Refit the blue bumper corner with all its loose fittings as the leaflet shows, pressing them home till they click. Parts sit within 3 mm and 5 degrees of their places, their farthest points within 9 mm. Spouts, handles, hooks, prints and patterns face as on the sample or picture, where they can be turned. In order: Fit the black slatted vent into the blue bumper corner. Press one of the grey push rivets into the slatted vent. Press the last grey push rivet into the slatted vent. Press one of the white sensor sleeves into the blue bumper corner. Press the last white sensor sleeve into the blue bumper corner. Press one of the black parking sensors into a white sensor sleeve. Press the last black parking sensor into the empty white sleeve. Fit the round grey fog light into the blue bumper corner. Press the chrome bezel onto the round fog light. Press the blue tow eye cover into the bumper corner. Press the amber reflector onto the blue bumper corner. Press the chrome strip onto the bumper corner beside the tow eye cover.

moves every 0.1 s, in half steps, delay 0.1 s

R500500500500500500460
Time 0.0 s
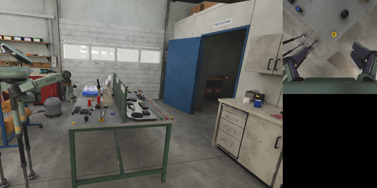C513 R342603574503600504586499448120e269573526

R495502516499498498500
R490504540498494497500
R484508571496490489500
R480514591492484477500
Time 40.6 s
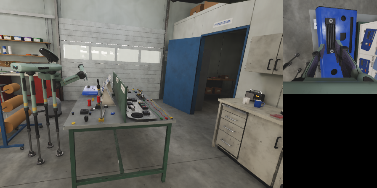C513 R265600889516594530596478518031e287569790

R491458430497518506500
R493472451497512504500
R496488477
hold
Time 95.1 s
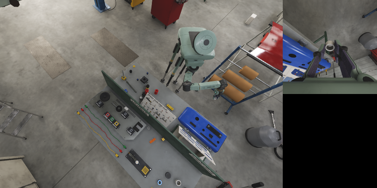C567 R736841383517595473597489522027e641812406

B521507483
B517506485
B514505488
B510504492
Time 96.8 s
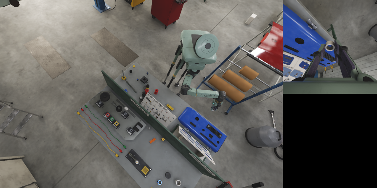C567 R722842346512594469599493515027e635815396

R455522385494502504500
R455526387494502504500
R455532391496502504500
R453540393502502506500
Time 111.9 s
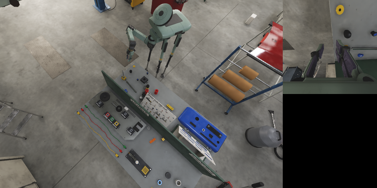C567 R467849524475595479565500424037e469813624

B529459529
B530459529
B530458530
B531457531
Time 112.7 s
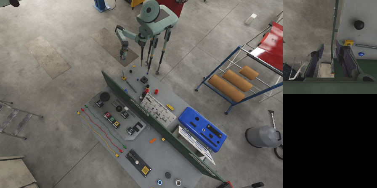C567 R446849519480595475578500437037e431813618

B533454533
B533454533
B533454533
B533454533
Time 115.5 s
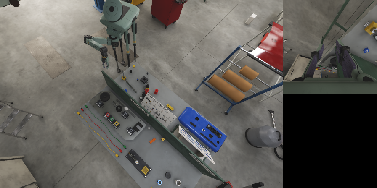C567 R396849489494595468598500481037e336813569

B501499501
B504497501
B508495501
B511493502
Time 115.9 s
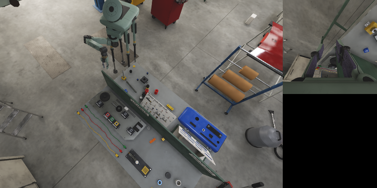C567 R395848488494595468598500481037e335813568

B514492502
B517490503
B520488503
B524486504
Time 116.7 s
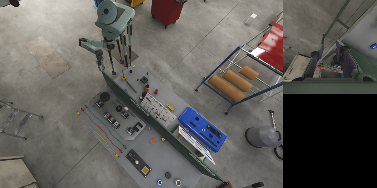C567 R383849476495595468599500483037e321813554

B537479507
B540477507
B542475507
B546473508
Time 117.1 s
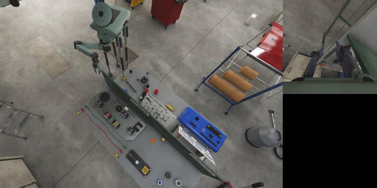C567 R372849464495595468599500485037e309813542

B547473508
B549472508
B553470509
B554470509
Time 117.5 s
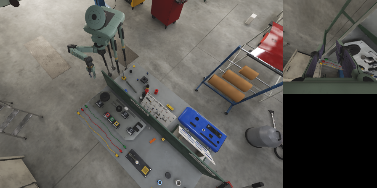C567 R358848449496595468599500487037e292813525

B556468509
B557467509
B560465510
B562465511
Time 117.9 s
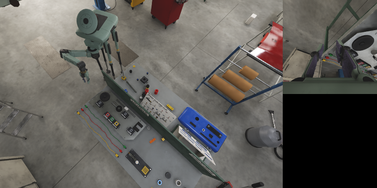C567 R341848431497595468599500490037e274813505

B563465511
B564464511
B564463511
B565463511
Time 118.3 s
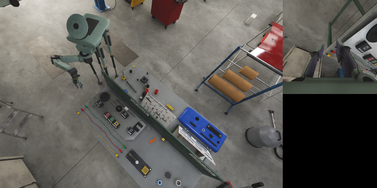C567 R324849409498595468600500493037e254813481

B567462511
B568462511
B567462511
B569461512
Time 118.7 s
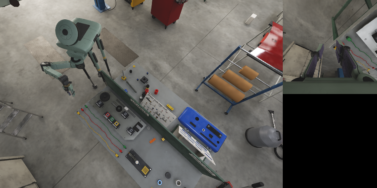C567 R305849386499595468600500496037e234813456

B569461512
B568461512
B569461511
B568461511
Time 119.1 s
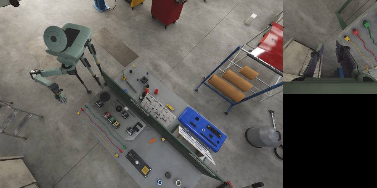C567 R288849362500595468600500500037e214813429

B567462511
B566463512
B567462512
B566462511
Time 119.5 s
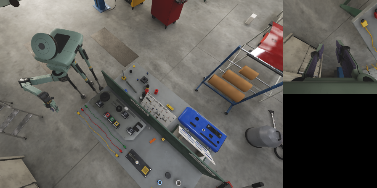C567 R271848337501595467600500503037e195813402

B564463510
B563464510
B561466511
B561466511
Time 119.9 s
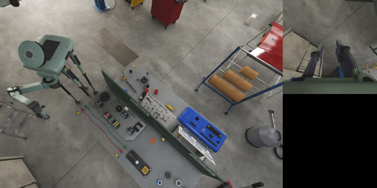C567 R256849313502595468600500506037e178813375

B558467510
B556467509
B555468509
B553470509
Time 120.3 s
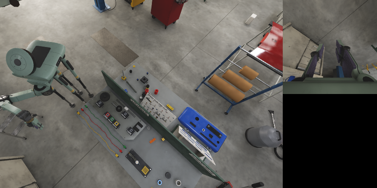C567 R243848290503595468600500509037e163813350

B551471509
B549472508
B547473508
B545474508
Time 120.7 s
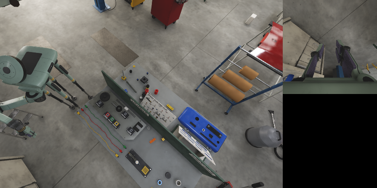C567 R232849270504595468599500512037e150813328

B542476507
B539478506
B536479506
B534481506
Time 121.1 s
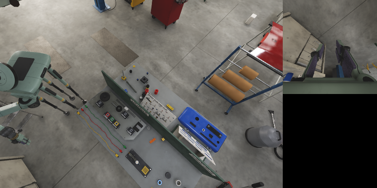C567 R223849253505595468599500514037e141813309

B532482505
B528484505
B525485505
B522487504
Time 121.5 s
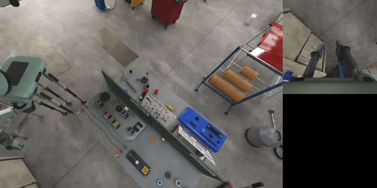C567 R217849240505595468599500516037e133813295

B520489503
B516491502
B512493502
B509494502
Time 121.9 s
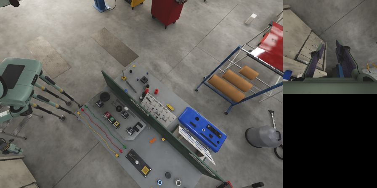C567 R213849232506595468599500517037e129813286

B506496501
B504498501
hold
hold
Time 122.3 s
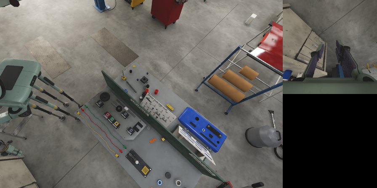C567 R212849230506595468599500517037e128813283

hold
hold
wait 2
B503499503
B507499509
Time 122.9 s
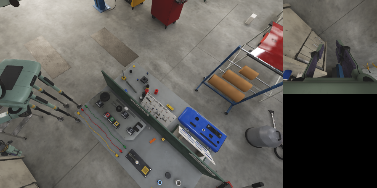C567 R212849230506595468599500517037e128813283

B513498515
B518497522
B524496528
B528495533
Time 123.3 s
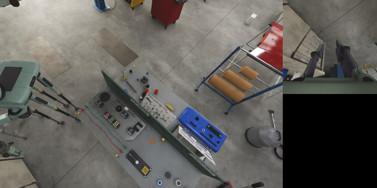C567 R218848226507595468598500521037e131813276

B533494538
B538494544
B542494549
B546493555
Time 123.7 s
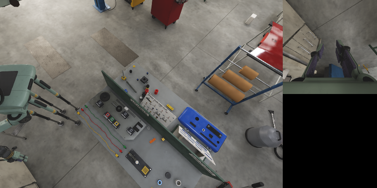C567 R233848216510595469595500532037e142813256

B549493558
B553492562
B557492567
B560492571
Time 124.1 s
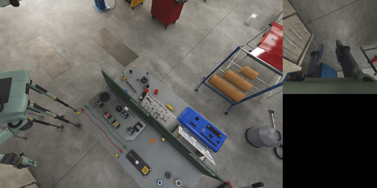C567 R259848204516595471588500547037e162813228

B562492573
B565492576
B567492578
B568491580
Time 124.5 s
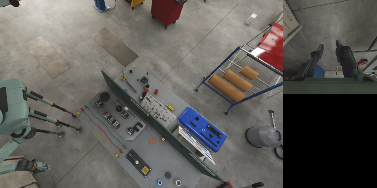C567 R295848196521595475576500565037e196813198

B570491583
B571491584
B573492585
B572492584
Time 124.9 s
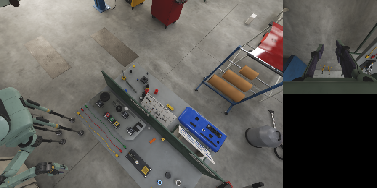C567 R336848196527595481558500582037e239813174

B572491585
B571491584
B572491584
B570491582
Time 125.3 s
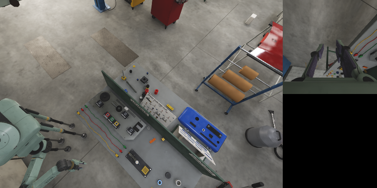C567 R377848207530595489536500593037e288813161

B568492580
B567492579
B564492575
B562491573
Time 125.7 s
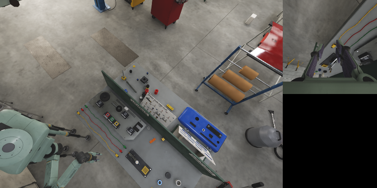C567 R412849226532595496513500599037e336813161

B559492570
B556492566
B552493561
B548493557
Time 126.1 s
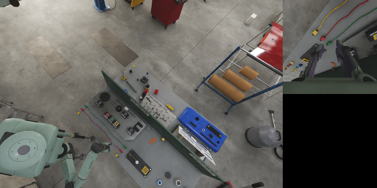C567 R438849249532595503492500600037e377813170

B544493551
B539494545
B535494541
B530495536
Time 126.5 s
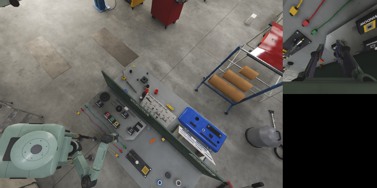C567 R454849269531595508477500597037e407813182

B525496530
B520497524
B515497518
B510498512
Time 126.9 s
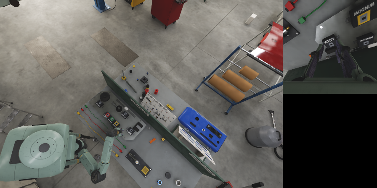C567 R462849283531595511468500595037e423813191

hold
hold
hold
hold
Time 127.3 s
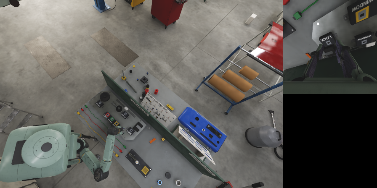C567 R464849286530595511466500594037e427813193

hold
hold
hold
R532508506
R565516512500500498500
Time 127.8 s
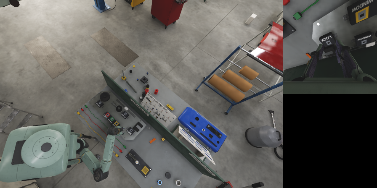C567 R464849286530595511466500594037e427813193

R595522516500498496500
R613522519500498494500
R623522522498498494500
R623522522498498494500
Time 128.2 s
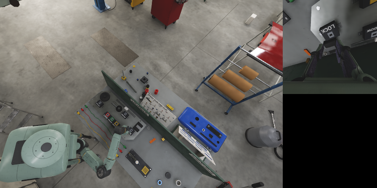C567 R482853289532594512465500594037e433816199

R625522522500498494500
R625526522
R621534522500498502500
R615544521497498510500
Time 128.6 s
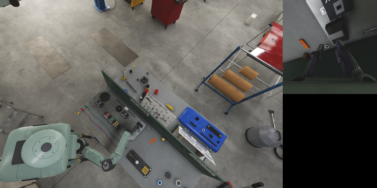C567 R509858293534593512464502593037e441820212

R603558520497498514500
R583568519497498512500
R559566514498498506500
R533554510
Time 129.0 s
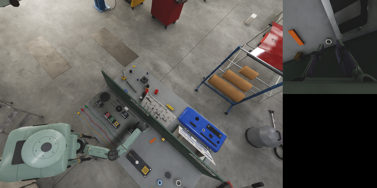C567 R530869298524596510462500593037e449827232

R514532505
R504510502
hold
hold
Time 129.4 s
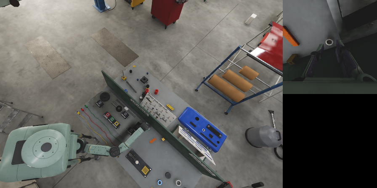C567 R534876299524597510462500592037e450831236

R504516500
R508530500
R510542501
R510540503
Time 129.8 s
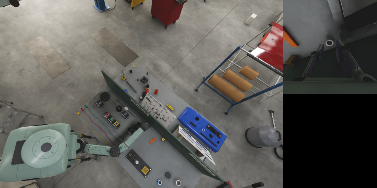C567 R535880299524597510462500592037e451833236

R508534502
R506524502
R504512500
hold
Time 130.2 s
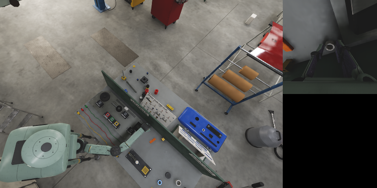C567 R537887299524597510462500592037e451836238

hold
R500500500500500500482
hold
hold
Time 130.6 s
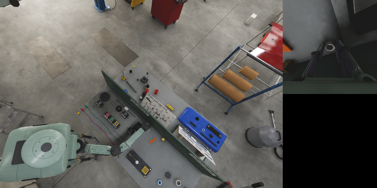C567 R537887299524597510462500592033e451836238

hold
hold
hold
hold
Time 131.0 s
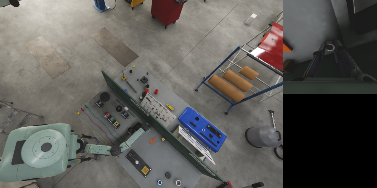C567 R537887299524597510462500592027e451836238

hold
R498496500
R494480498
R488460495500500500490
